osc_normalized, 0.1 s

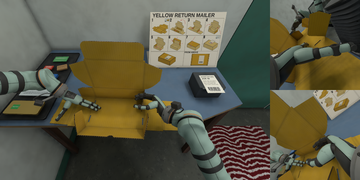R 488 -7 895, 8 99 -7, 96 -9 -26, 41, tips 13 12 104, 18 66 105, 3 66 106. L 511 251 786, -12 -6 -99, 6 100 -7, 81, tips 92 13 55, 22 -123 78, 4 -130 84. Base. Head 0 35. Camera 193 0 1285, 67 0 -74, 0 -100 0

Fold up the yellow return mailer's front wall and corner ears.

[0.002, 0.003, 0.002, 0.003, 0.004, 0.004, -0.06, 0.000, 0.000, 0.000, 0.000, 0.000, 0.000, 0.000, 0.000, 0.000, 0.001, 0.001, -0.004, 0.012, -0.001, 0.001, -1.00, 0.000, 0.000, 0.000, 0.002, 0.013, 0.017, 0.000, 0.000, 0.000, 0.000, 0.000, 0.000, 0.000, 0.000]
